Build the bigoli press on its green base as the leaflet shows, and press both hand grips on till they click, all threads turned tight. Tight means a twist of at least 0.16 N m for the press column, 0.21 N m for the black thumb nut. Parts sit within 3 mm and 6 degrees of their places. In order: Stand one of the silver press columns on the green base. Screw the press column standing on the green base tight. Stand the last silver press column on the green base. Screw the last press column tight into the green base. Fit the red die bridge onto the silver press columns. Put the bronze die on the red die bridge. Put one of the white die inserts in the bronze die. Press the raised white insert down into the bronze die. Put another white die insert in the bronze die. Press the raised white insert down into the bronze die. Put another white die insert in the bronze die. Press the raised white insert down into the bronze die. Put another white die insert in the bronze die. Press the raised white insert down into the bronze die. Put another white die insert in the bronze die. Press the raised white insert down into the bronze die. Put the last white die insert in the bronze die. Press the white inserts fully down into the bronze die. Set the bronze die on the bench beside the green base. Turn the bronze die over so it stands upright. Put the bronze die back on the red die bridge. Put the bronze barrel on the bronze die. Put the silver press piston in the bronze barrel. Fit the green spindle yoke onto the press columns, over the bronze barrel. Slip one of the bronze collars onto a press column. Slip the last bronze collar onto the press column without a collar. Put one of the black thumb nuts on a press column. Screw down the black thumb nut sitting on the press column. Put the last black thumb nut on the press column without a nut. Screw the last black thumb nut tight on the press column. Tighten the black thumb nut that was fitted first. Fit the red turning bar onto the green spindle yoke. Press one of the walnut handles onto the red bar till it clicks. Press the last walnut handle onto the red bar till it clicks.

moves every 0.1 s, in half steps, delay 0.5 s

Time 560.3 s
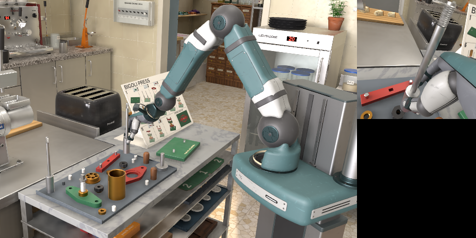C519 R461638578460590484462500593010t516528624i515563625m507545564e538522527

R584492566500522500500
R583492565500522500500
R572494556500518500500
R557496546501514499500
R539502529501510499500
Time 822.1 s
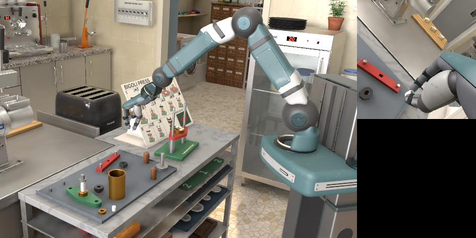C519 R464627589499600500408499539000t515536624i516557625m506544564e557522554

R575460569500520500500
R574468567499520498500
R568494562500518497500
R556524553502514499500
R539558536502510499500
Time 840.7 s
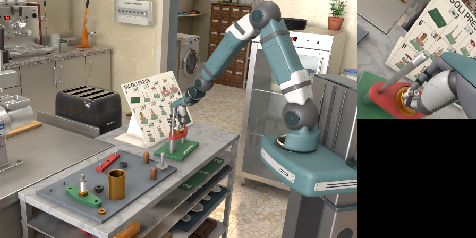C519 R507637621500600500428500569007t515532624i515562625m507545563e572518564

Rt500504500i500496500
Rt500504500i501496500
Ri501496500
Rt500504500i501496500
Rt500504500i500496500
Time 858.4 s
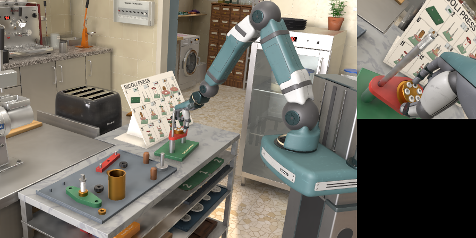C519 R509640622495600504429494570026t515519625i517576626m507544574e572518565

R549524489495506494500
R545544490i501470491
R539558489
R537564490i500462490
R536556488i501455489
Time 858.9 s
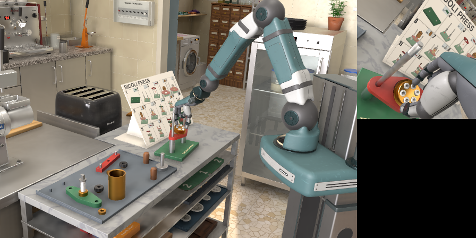C519 R511635621497600502430496571025t515519625i518574626m507544574e575516562

R526536488
R509518496t500503500i503482493
Ri498507503
R500500500i496524509
R500500500500500500500i497527508
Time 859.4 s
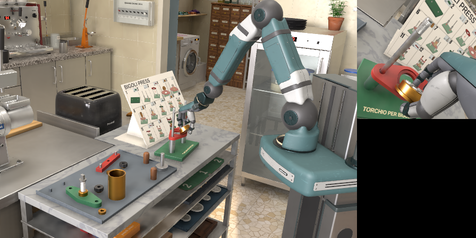C519 R516642620497600503431496572023t515518625i515568624m507544574e574517564

Ri497525506
R495502504i498527505
Ri498529505
Ri498533504
Ri497535503
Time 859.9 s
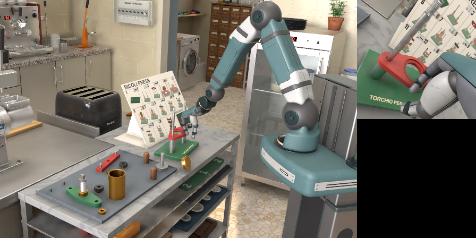C519 R519646619500600500431500573014t515520625i517552620m507544574e573519566

Ri497538502
R488502511i497540501
R485490513i497543500
R483478517i497545499
R480464520i498545498
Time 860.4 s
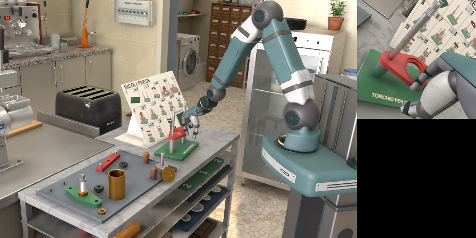C519 R520645618500600500431500573016t515520625i517558622m507544574e574518566

R481458514i499539497
R485472496501498502500i500515498
R491488484500496500500i501479503
R495504484i501471504
R496518488500498500500i501477502
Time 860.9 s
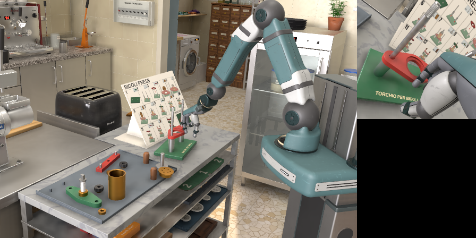C519 R520643618501600499431502573024t515520625i515573625m507544574e575517565

R500528493i500489500
R504530495
R504526495
R504522495
R502514499
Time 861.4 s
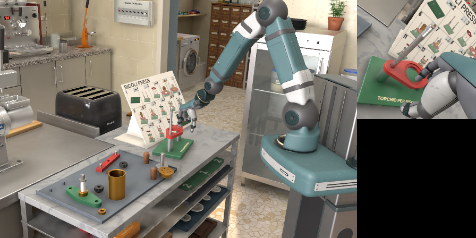C519 R516639617500600500430500571028t515520625i515582626m507544574e576515562

Ri500499500
R500500500
hold
R500498500
R498486501
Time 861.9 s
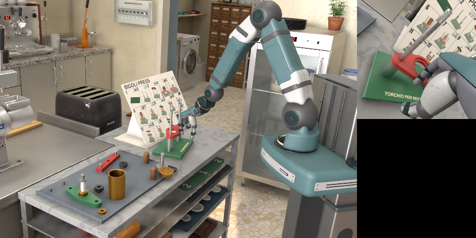C519 R517646616500600500429500571024t515520625i515575626m507544574e573518565

R495474504
R495466504
R496466508
R496476518500502500500
R496488528500504500500
R497502530500504500500
R496512525500504500500
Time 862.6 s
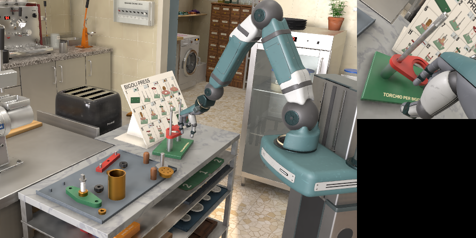C519 R517643616500600500429500571024t515520625i515574626m507544574e574517564

R501524512
R506530501
R505530496
R504528495
hold
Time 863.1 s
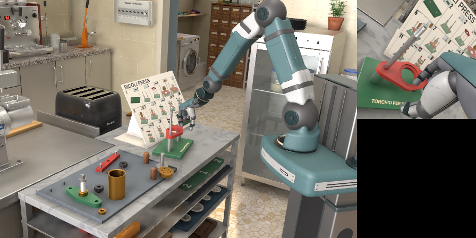C519 R515638621500600500431500572024t515520625i515574626m507544574e576516563

hold
R503516498i501501500
hold
R502512496
R499500498
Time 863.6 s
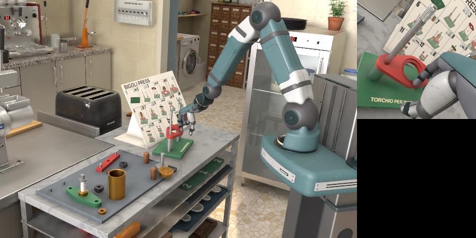C519 R516644623499600501432499573024t515520625i515573625m507544574e573519567

R497488502
R495474504
R492466503
R486474501500498500500
R480488500500496500500
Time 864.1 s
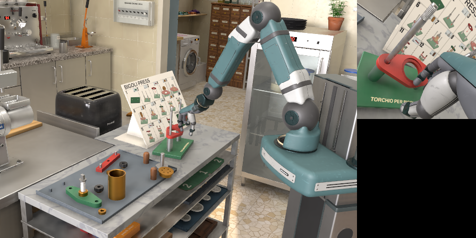C519 R516644622499600501432498573024t515520625i515575625m507544574e573519567

R482504499i499499500
R490518497
R498526497
R502528496
R504528495
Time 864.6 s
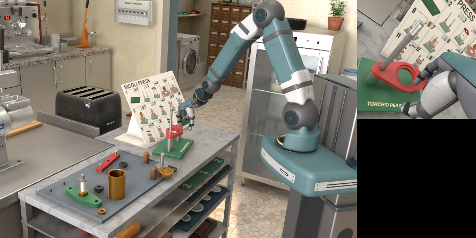C519 R514638623500600500431500573025t515520625i516575625m507544574e575517564

R504524495
R503514498
R502504499
hold
Ri501499500
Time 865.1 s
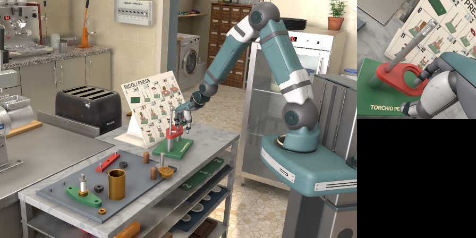C519 R512643622500600500430500572024t515520625i515574625m507544574e572519567

R500498500i501498500
R498486501
R498474504
R496466505
R494466502500498500500
R490476493
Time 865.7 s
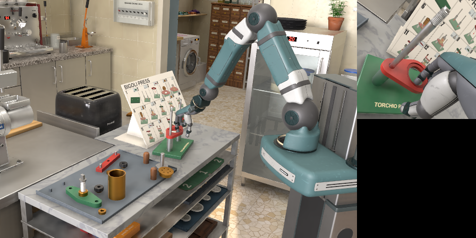C519 R513646622500600500430500572025t515520625i515576625m507544574e570521568

R491488484500496500500
R494504485
R496518488500498500500
R500528493
R504530495
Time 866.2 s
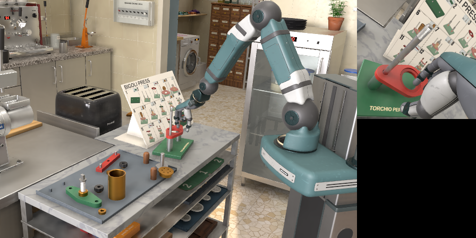C519 R512639622500600500430500571024t515520625i516574625m507544574e573518565

R505530494
R504524495
R502514496
hold
Ri500499500
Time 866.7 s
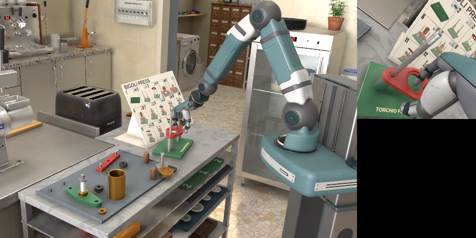C519 R510641619500600500428500570024t515520625i516574625m507544574e572518565

hold
R502508499
R500496500
R497482502
R495470504
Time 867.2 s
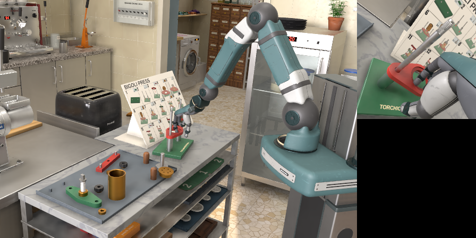C519 R511645619499600501429498570024t515520625i515575625m507544574e570520566

R497464502
R505472494
R511488485500498500500
R511506485
R507518490
R505526494
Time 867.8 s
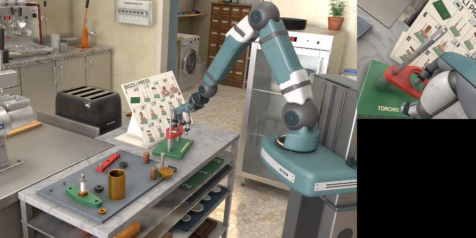C519 R510641619500600500428500570024t515520625i515574625m507544574e572518565

R505530496
R505530496
R503524498
R504520495i500502501
hold
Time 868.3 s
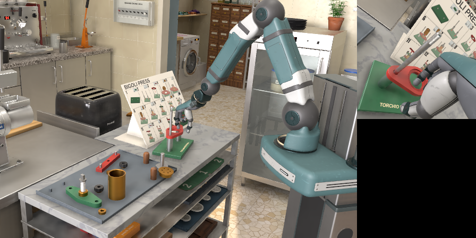C519 R513640616500600500428500569024t515520625i515574625m507544574e574517562

Ri500502501
hold
R502516499i500503501
R500504500
R497490502i501503502
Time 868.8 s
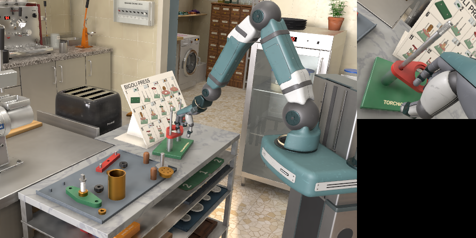C519 R513644616498600502428497569024t515520625i515573625m507544574e572518565

R495476506
R496468508i500501500
R503474518499504498500i500498499
R510488527499506498500
R514500532500506500500
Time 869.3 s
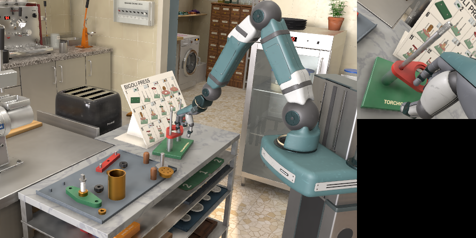C519 R513643616499600501428498569024t515520625i515574625m507544574e572518564

R513510528500506500500
R511522512500504500500
R507532500
R505534496
R505530496
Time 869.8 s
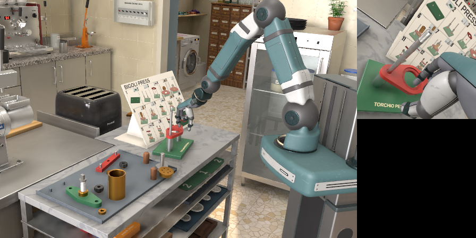C519 R514638620500600500430500571024t515520625i515574626m507544574e575516563

R505518496
hold
hold
R500504500
R500490503
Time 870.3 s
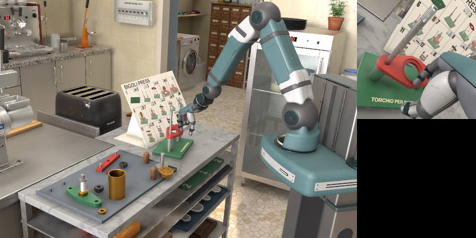C519 R516644622499600501432499573024t515520625i515573625m507544574e573519567

R496474505
R497466502i499500500
R504472492
R511486484
R511504484
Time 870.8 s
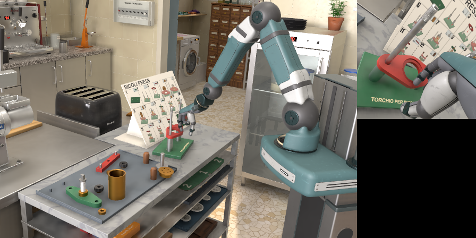C519 R516644622499600501432499573024t515520625i515574625m507544574e573519567

R507518490
R505526494
R504528495
R504528495
R505526496
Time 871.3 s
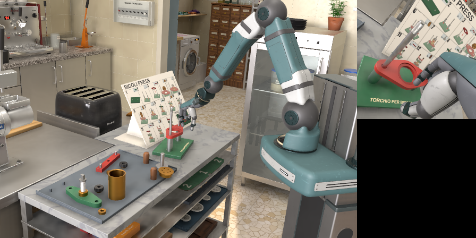C519 R517638621500600500432500573024t515520625i515574625m507544574e576516563

R503516498
hold
Ri501502500
hold
R498498501
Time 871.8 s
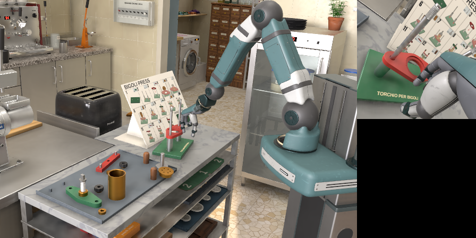C519 R518645619500600500432500573024t515520625i515573625m507544574e574518566

R497488502
R495474504
R494466505i500503501
R495464504t500494500i500506500
R500470500t500490500i499509500
R502478496
R493486500500498500500i500504500
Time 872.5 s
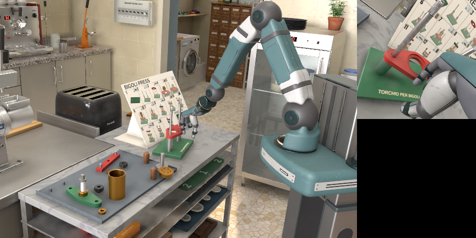C519 R519645619500600500432500573024t515520625i516573625m507544574e574518566

R480490510
R466494518500498500500
R461494521500496500500
R466496518
R477496512
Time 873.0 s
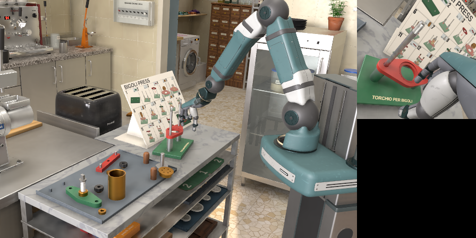C519 R518637619500600500432500573036t515512625i515583626m507544574e578515561

R488498507
hold
hold
hold
R487504509
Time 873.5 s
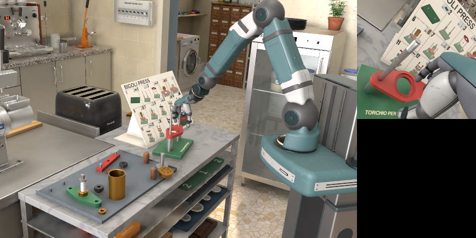C519 R510635624500600500430500571039t515510625i515584626m507544574e574517564

R475512521
R475522521
R483528515
R493530508
R498528501
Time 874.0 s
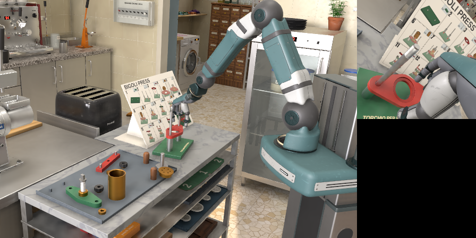C519 R508635625500600500430500571039t515510625i515584626m507544574e574517564

R500516500
hold
hold
Rt500506500i500495500
hold
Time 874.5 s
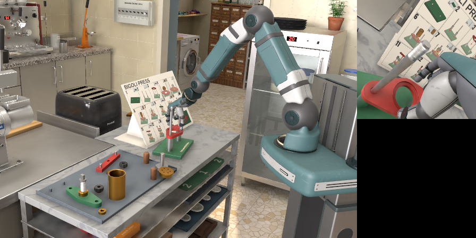C519 R504641629500600500430500571039t515510625i515584626m507544574e568522569

Ri500495500
Rt501504500i500495500
Ri500495500
Rt500503500i500495500
Rt500504500i500495500
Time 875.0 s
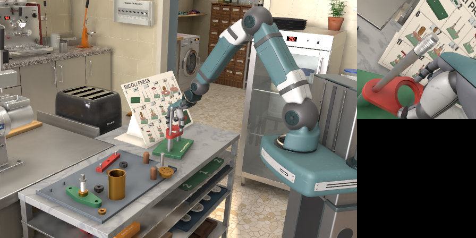C519 R504643629500600500430500571035t515513625i515581626m507544574e567523570

Rt500504500i500494500
Rt500505500i500495500
Rt500505500i500494500
Rt500505500i500494500
Rt500505500i500494500
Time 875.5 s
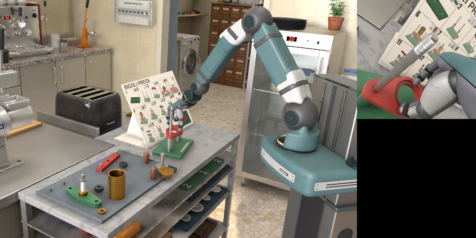C519 R504643629500600500430500571026t515518625i515574626m507544574e567523570

Rt500505500i500494500
Rt499506500i500494500
Rt500506500i501494500
Rt500506500i501494500
Rt500506500i501494500
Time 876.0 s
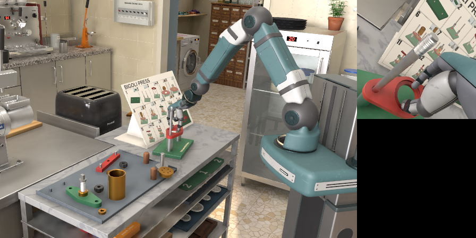C519 R504643629500600500430500571014t516525625i515565626m507544574e567523570

Rt500506500i501494500
Rt500506499
Rt500506499i500497499
Rt500502499i500497499
Rt500505499i500495499m500500499
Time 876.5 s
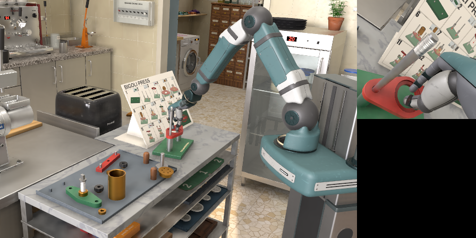C519 R504643629500600500430500571002t515533625i516556626m507544574e567523570

Ri500497499m500500497
Rt500506499i500497499
Rm500500497
R500500500502498499500m500500497
R499500498504490495500i501495498
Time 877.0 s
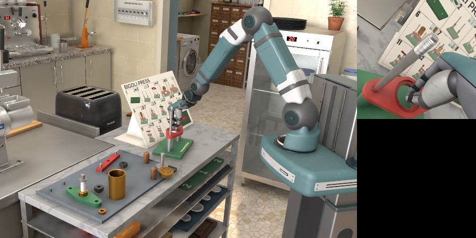C519 R504643629500600500430500571000t515538625i517550625m507544574e567523570

R498500497507484492500
R498500497510482493500
R499500498510482493500i501496499
R499500498506488495500t501504498
hold
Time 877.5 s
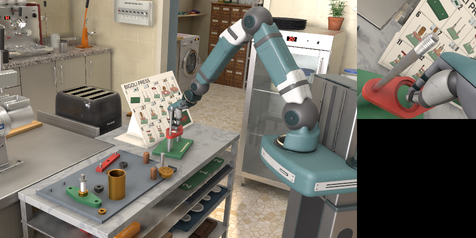C519 R504643629501600501428500570000t515540625i517551626m507544569e567523570

R500500500t500503498
hold
Rt500503499i500497499
Rt500495500i499506501m500500501
Rt500480501i498523502m500500504
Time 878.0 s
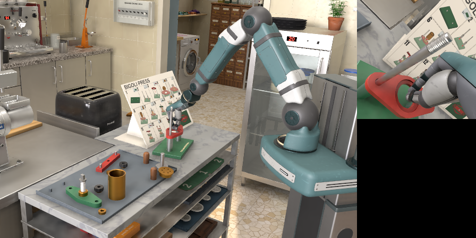C519 R503643628506599508420500559000t515540624i517551626m507544569e567523570

Rt500472500i498536501m500500505
Rt500475500i499528499
hold
Rt500495499i500510498
Rt500499500i500503499
hold
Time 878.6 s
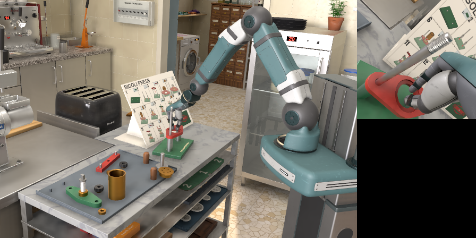C519 R504643629506599508420500560010t515528625i516563628m507544571e567523570

Ri500499500
R500500500498502501500
R501500502494510505500
R501500502489520508500
R504500502487526512500
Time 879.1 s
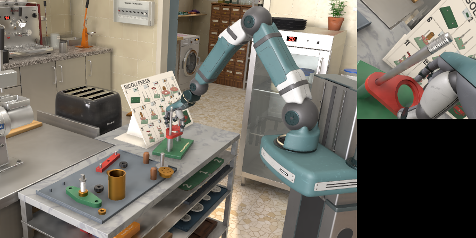C519 R503643629506599508420500560040t515509624i515585625m507544574e567523570

R504500502487524512500
R501498502493516508500
hold
hold
Rt500504500i500495500
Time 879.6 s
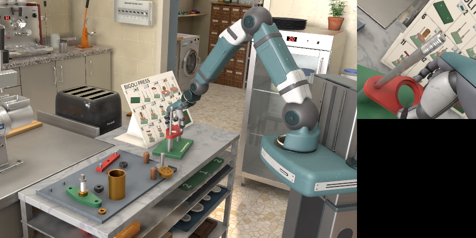C519 R504643629502600502426500568039t515509624i515584625m507544574e567523570

hold
R500500500500500500500t500504500i500495500
Rt500504500i500495500
Ri500495500
Rt500503500i500495500
Rt500504500i500495500
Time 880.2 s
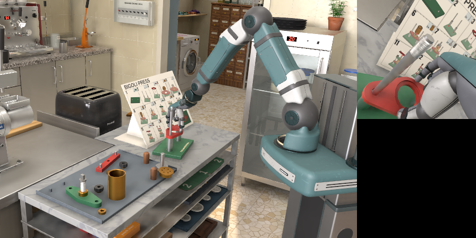C519 R504642629497600498433500574038t515510624i515583625m507544574e567523570

Rt501504500i500495500
Rt500504500i500496500
Rt500505500i500496500
Rt500505500i500496500
Rt500505500i500496500
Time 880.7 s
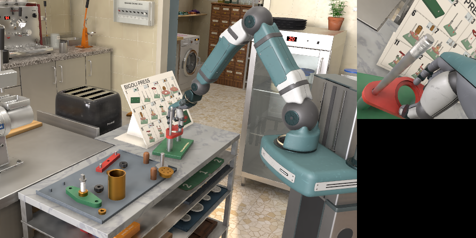C519 R504643629497600498433500574029t515516624i515575625m507544574e567523570

Rt500505500i500495500
Rt500505500i500495500
Rt500505500i500495500
Rt500505500i500495500
Rt500505500i500495500
